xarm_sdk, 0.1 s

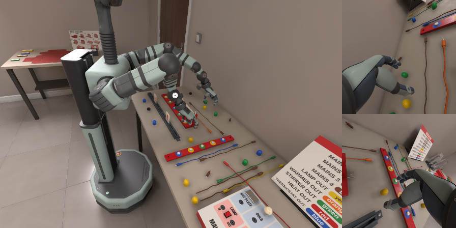R 478 -92 128, 9 8 -99, 83 -55 3, 66, tips 12 0 105, 20 78 106, 5 78 106, -8 34 56. L 660 148 127, -4 -4 -100, -94 35 2, 66, tips 13 0 104, 20 -78 106, 6 -79 105, -9 -34 55. Base. Camera 305 -791 714, 7 80 -60, 100 -4 7
right.set_servo_cartesian([477.7, -92.4, 128.2, 178.3, -6.4, 56.7])
right.set_gripper_position(695)
right.move_thumb(12.1, -0.1, 104.6)
right.move_index(19.6, 78.4, 105.6)
right.move_middle(5.3, 78.5, 105.6)
right.move_ring(-8.3, 33.6, 55.6)
left.set_servo_cartesian([660.5, 148.3, 127.5, 178.8, -3.1, -110.3])
left.set_gripper_position(694)
left.move_thumb(12.6, -0.3, 104.4)
left.move_index(20.1, -78.4, 105.5)
left.move_middle(5.7, -79.0, 105.1)
left.move_ring(-8.6, -33.9, 55.2)
base.move(0.0, 0.0, 0.0)

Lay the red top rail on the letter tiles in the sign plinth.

right.set_servo_cartesian([478.4, -92.9, 127.7, 178.4, -6.4, 56.7])
right.set_gripper_position(701)
right.move_thumb(12.2, -0.9, 104.6)
right.move_index(19.5, 78.6, 105.6)
right.move_middle(5.3, 78.7, 105.6)
right.move_ring(-8.2, 33.6, 55.7)
left.set_servo_cartesian([660.5, 147.3, 126.6, 178.7, -3.1, -110.3])
left.set_gripper_position(696)
left.move_thumb(12.4, -0.6, 104.5)
left.move_index(19.9, -77.8, 105.4)
left.move_middle(5.6, -79.7, 105.1)
left.move_ring(-8.6, -33.9, 55.3)
base.move(21.5, 16.3, -6.8)
